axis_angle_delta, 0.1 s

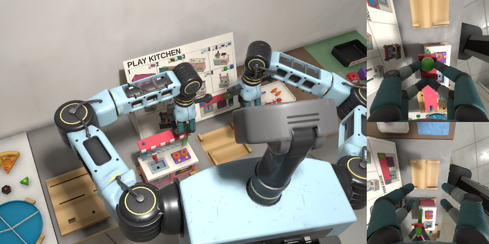R 453 -124 221, -1 0 -100, -96 -29 1, 51, tips 19 -34 130, 19 34 131, -19 34 131, -19 -34 131. L 430 76 185, 0 0 -100, -98 -19 0, 19, tips 19 17 130, 19 -18 131, -19 -6 127, -19 6 127. Base. Camera -221 255 1109, 58 -16 -80, -18 -98 7

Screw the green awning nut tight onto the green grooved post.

right position: 0.0 0.0 0.0; gripper: 5.2; thumb: 0.0 0.0 0.0; index: 0.0 0.1 0.0; middle: 0.0 0.1 0.0; ring: 0.0 -0.1 0.0
left position: 1.1 -0.1 -0.2; rotation: 0.00 0.00 -1.00 35.5; gripper: 0.4; thumb: 0.0 -1.1 -0.3; index: 0.0 1.7 -0.6; middle: 0.0 0.5 -0.2; ring: 0.0 -0.5 -0.2
base: 0.0 0.0 0.0
